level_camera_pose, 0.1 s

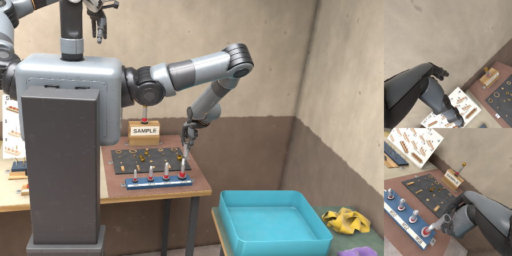R 41 698 1513, -7 100 -3, -47 0 88, 9, tips 16 29 123, 25 64 125, 6 45 64, -13 42 57. L -367 300 1664, 0 100 0, 11 0 -99, 96, tips 17 13 122, 29 -106 123, 6 -107 125, -18 -107 121. Camera 875, 3 38 92, 100 -9 0
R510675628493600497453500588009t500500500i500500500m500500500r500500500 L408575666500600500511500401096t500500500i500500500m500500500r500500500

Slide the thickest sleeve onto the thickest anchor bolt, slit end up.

R510674628493600497453500588000t502508498i499491497r500499501
